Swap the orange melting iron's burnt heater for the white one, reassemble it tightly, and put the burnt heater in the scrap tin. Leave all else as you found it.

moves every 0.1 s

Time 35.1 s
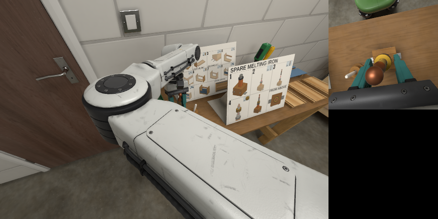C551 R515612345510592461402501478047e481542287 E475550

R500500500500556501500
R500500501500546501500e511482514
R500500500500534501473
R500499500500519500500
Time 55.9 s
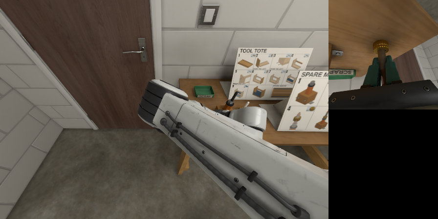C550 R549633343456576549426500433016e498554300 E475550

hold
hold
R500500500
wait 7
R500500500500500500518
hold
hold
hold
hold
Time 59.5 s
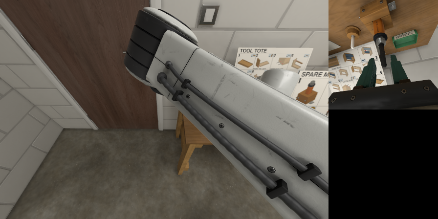C551 R583600358515574566402500522034e497526302 E475550

R502511510
R501506506
R500503502500500500465
R500501501
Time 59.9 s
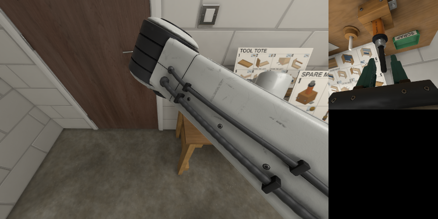C551 R584603361515574566402500522034e498529303 E475550

hold
hold
hold
hold
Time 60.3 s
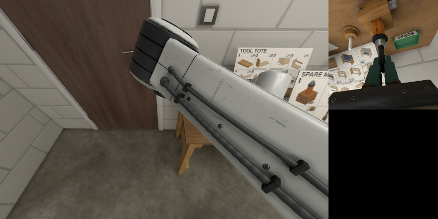C551 R584603361515574566402500522011e498529303 E475550

hold
hold
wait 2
R500495500
R500488500
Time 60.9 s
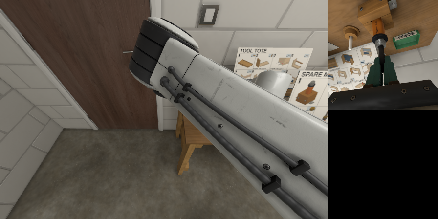C551 R584602361515574566402500522010e498529303 E475550

R500479500
R498473502499497501500
R494475507494490501500
R490482513489482501500
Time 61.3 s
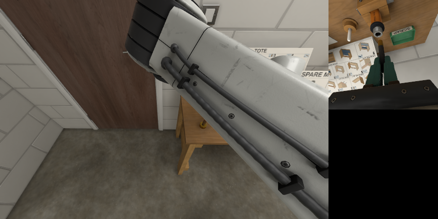C551 R583593362510576564401500515010e499519303 E475550

R485491520483473500500
R483498525478465499500
R483501526476461495500
R484501525476461491500
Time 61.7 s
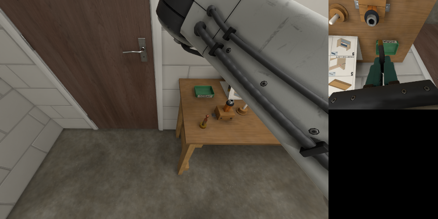C551 R576591373488592537406501467010e512511309 E475550

R485501525478461488500
R488501526480461485500
R489502527483461482500
R489504528486461480500
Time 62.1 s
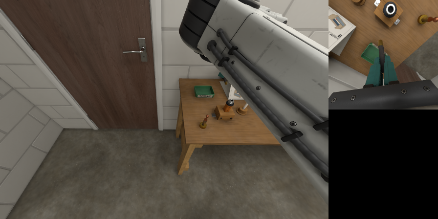C551 R570591384499600502440501420010e520519315 E475550

R490512529489462479500
R491521530493464479500
R492531531497466479500
R491537531499467479500
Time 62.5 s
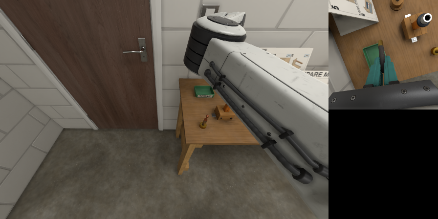C551 R566600397532595497491500400010e522533317 E475550

R492540529501470482500
R492538525503475485500
R495533516503484490500
R496529509503492495500
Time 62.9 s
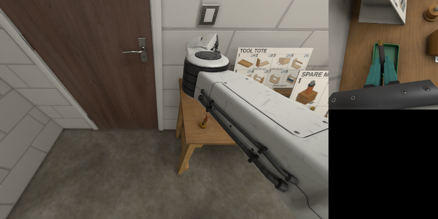C551 R564617407551585513527499404010e522547316 E475550

R499520504502497499500
R499512501
hold
R500501500
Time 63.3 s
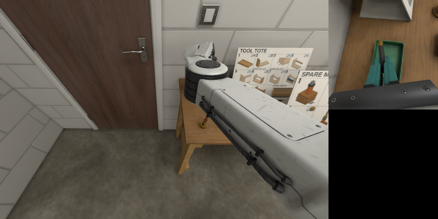C551 R563623408552584516529500404010e524551316 E475550

hold
hold
R500504500
R500510500
R500516500
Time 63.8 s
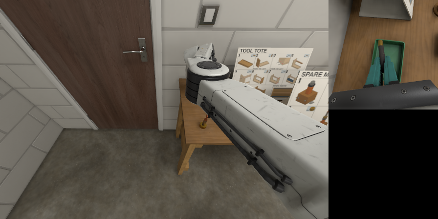C551 R563625408551584516529500404010e525552316 E475550

R499519501
R500520500
R500518500
R500516501
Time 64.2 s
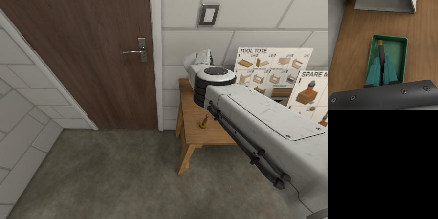C551 R563633408552584516529500404010e532557317 E475550

R501516500
R503512499e520513501
R500507499500500500510e509517496
R498504499500499500500e501513496
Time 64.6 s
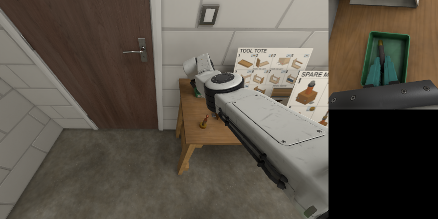C551 R564638408552584515529500404010e541562317 E475550

Re499506498
hold
hold
hold
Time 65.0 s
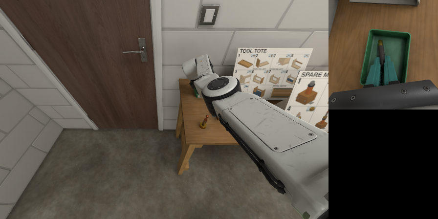C551 R563639408551584516530500405010e540564316 E475550

hold
hold
hold
hold
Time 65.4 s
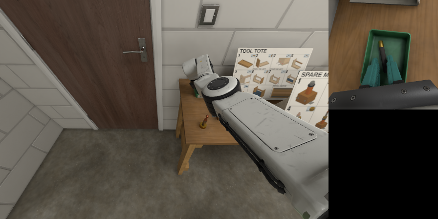C551 R563639408551584516530500405020e540564316 E475550

hold
hold
hold
R500495500
R499488501
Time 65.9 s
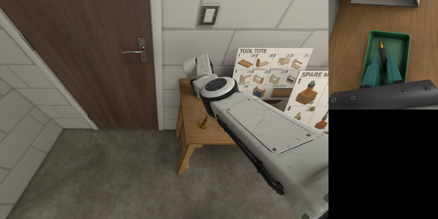C551 R563638408551584516530500405020e539565316 E475550

R499479500
R502471498500502501505
R508468491499507505500
R515467482498513509515
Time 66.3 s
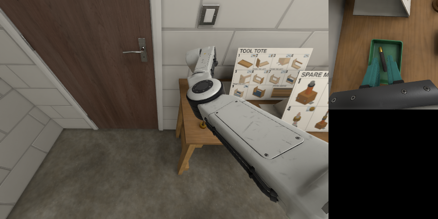C551 R566626405548587512523501403025e529564313 E475550

R523469472497519514500
R528471466498525519513
R532475463500528522500
R533480461502530522500e506488506
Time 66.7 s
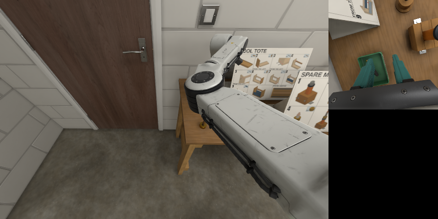C551 R578614391523597498486501401042e526558314 E475550

R535488460504531523500e510491506
R537495461507532523500e513492506
R538498462510533522500e514492506
R538499464513533521500e517492507
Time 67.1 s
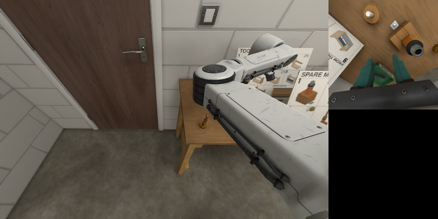C551 R593612374490599509441501419042e530555317 E475550

R539499466515532519500e517493506
R539498467517531516500
R538498469518529513500
R535500472517527510500
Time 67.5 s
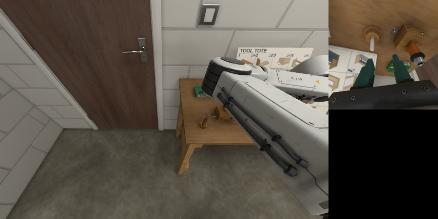C551 R610611360479588542411500454042e538551319 E475550

R528505480514521507500
R519509488510514504500
R510511495505508502500
R503510500
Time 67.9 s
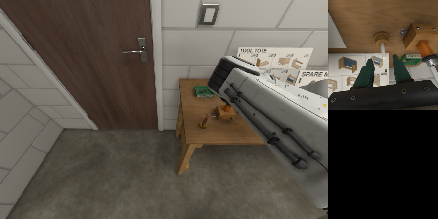C551 R617614356483581556404500471042e543551320 E475550

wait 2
R500500500
hold
R499500501
R499503503502500500500
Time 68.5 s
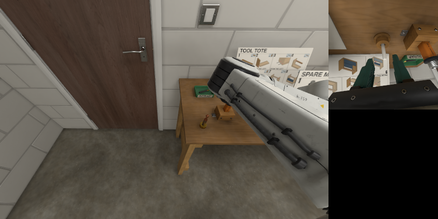C551 R617615356483581556404500471042e543552320 E475550

R498507506504500501494
R497512511507500502500e503509498
R495517516509500503493e505511498
R494520518507500502500e504510498
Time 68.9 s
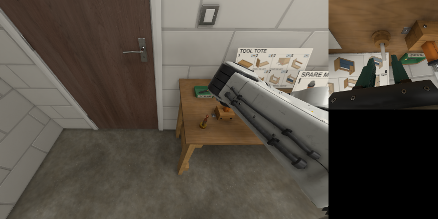C550 R615621361481575563404500471035e544555319 E475550

R494519517505500501500e502509498
R495515514e500507498
R497511510e499507498
R498506506e499503499
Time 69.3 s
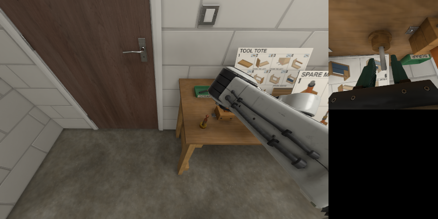C551 R613628367480572566404500471035e545558319 E475550

R499502503
R500500501
hold
R500500500500500500465
hold
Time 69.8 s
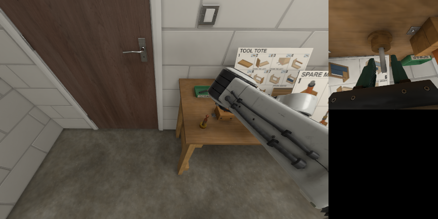C551 R613629368480572566404500471035e545559319 E475550

hold
hold
hold
hold
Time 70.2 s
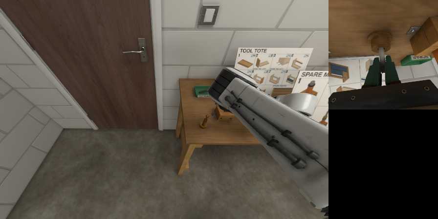C551 R613629368480572566404500471011e545559319 E475550

hold
hold
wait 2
R500494500
R500487500
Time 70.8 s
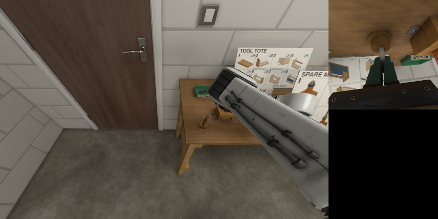C551 R613628368480572566404500471010e545558319 E475550

R500477500
R499469499500501500500
R494460499500503500500
R489456497500505500500
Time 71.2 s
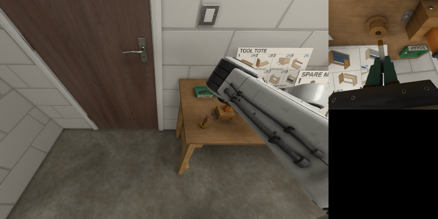C551 R612615368482572567404500473010e541550320 E475550

R481454496500509500500e464472497
R473456494500513501500
R464466492500518500500
R458478490499521500500
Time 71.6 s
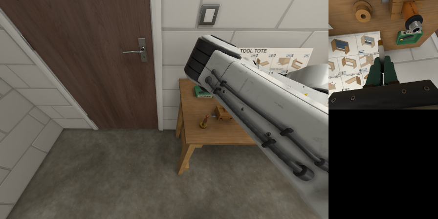C551 R601597365495572569400500492010e521537316 E475550

R457487490499521500500
R462493490500519500500
R474501493500513500500
R486507496500507500500
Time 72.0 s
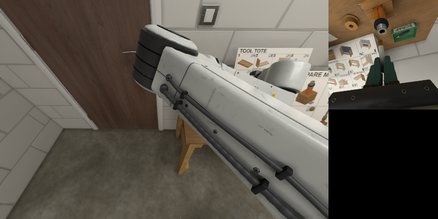C550 R585594361513572568402500519010e497531303 E475550

R495508499500503500500
R498507499
R500504500
hold
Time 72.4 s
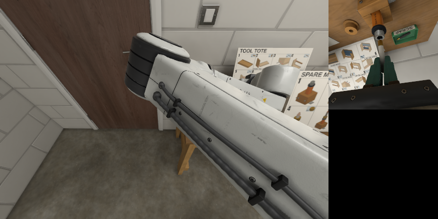C551 R584597361515572567402500522010e495533301 E475550

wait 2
R500501500
R499502500
R499504499
R500504499
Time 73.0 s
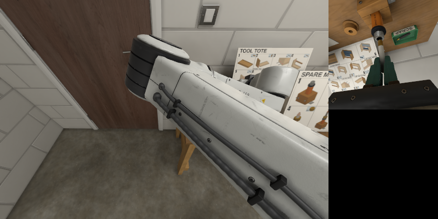C551 R584598361515572567402500522010e495534301 E475550

R500505500
R500505500
R500505500
R500505500
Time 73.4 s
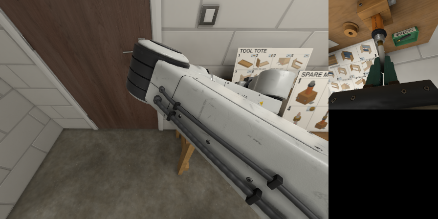C551 R584600361515572567402500522010e495535301 E475550

R500505500
R500504500
R500504500
R500504500
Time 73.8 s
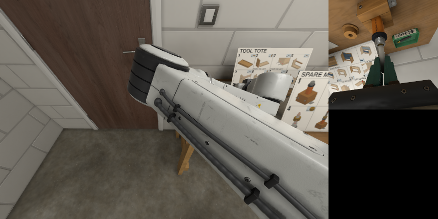C551 R584602361515572567402500522010e495537301 E475550

R500505500
R500505500
hold
R500500500
hold
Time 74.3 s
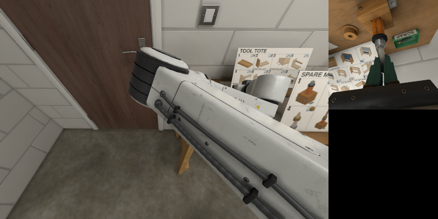C551 R584603361515572567402500522010e495538301 E475550

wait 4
R500500500500500500525
hold
hold
hold
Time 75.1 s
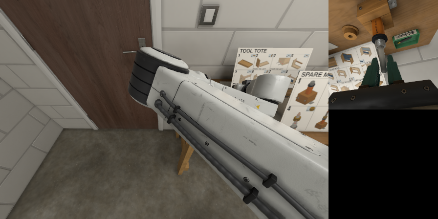C551 R584603361515572567402500522025e495538301 E475550

hold
hold
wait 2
R500496499
R500492499
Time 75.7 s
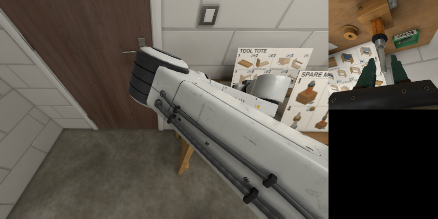C551 R584603361515572567402500522035e495538301 E475550

R499485499
R498477498500498500500
R492479492499492500505
R483492483496482500500
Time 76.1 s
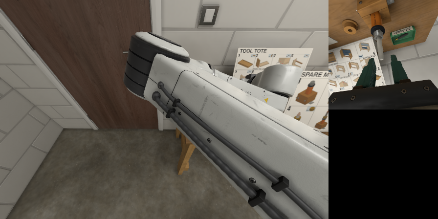C551 R582595359511573568401500516035e495532301 E475550

R474507473494472500508
R466519463493464500500
R462526458492460499500
R463529458492460498500e501523500
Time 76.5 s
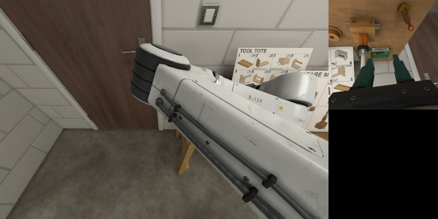C551 R568601345481579558405501468043e496538302 E475550

R469528465493466497500e502511500
R476527475495475498500e501499501
R484522486497485499500e502495502
R492516495499493500500e501501501
